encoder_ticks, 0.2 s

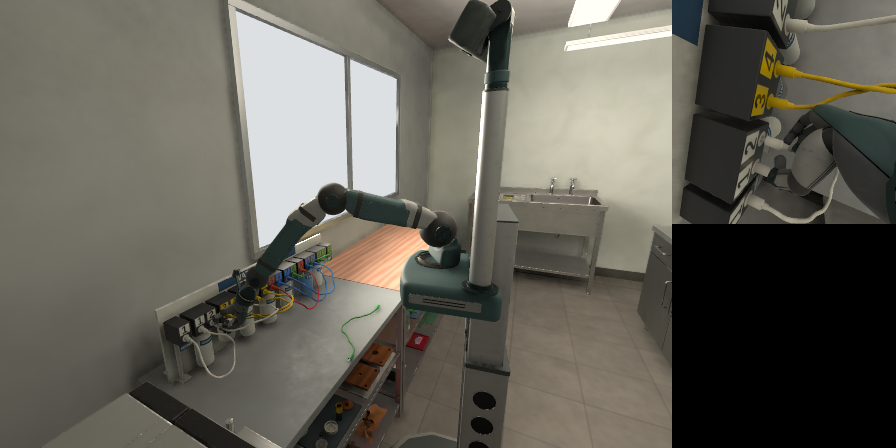R joints -22 65 75 7 148, 744 276 178, 68 62 -39, -6 -48 -87, 10, tips 17 29 106, 17 66 108, 6 44 76. Torso joints 794. Base. Camera -6 1002 768, 37 -90 -25, -93 -37 -4
1802,2793,2899,2123,3728,10,17,29,106,17,66,108,6,44,76,794,0,0,2048

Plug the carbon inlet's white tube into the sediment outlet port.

1802,2792,2909,2113,3731,9,17,32,106,17,63,108,6,44,75,793,0,0,2048
